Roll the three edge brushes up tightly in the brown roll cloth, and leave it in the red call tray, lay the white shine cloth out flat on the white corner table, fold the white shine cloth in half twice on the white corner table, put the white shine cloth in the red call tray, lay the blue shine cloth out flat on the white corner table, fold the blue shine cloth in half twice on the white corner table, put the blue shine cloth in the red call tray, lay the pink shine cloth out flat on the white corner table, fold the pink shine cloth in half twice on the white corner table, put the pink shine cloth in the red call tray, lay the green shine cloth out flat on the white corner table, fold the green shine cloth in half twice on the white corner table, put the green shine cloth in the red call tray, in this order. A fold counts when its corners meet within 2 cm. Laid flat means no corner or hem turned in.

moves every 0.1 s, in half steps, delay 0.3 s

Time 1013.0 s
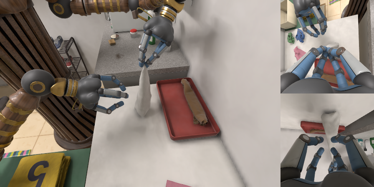C547 R477602339576557529513442581042t500469679i531500679m500531679r470500679e349610265 L503577363453581465432492573000t500507678i511500682m498491683r487500680e494549479

L500488498492518503500
L500488498492520501500
L500486500492520501500
L500486500492522501500
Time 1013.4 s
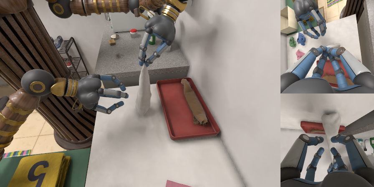C547 R477602339576557529513442581042t500469679i531500679m500531679r470500679e349610265 L504575363448579467441495581000t500507678i511500682m498491683r487500680e494550475

L500486500490522501500e500494470
L498486498488522499500e500496472
L500488500488522497500e498498476
L500490502486522497500e498500480
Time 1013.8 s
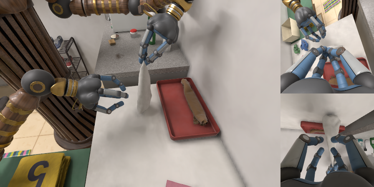C547 R477601339576558529513442581042t500469679i531500679m500531679r470500679e349610265 L504572363442576471455500589000t500507678i511500682m498491683r487500680e494549469

L498490502484520497500e499502486
L498492504484520497500e499492492
L498494504482522495500e500486496
L498492502479522494500
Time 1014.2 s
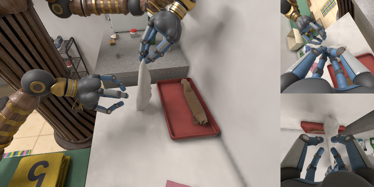C547 R477602339576557529513442581042t500469679i531500679m500531679r470500679e349610265 L504570362439574473470510595000t500507678i511500682m498491683r487500681e494549466

L498492504477522494500
L498494502477524494500
L498494502477524494500
L498494502475524492500e500506494
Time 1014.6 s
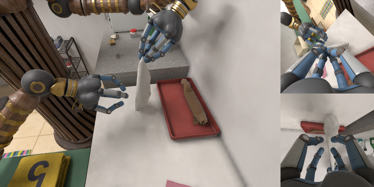C547 R477602339576557529513442581042t500469679i531500679m500531679r470500679e348610265 L504568362437572472487525596000t500507678i511499682m498491683r487500681e494548466

L498494504475524492500e502494496
L498494504477524494500e500486498
L500496504477524492500
L500498502477524492500
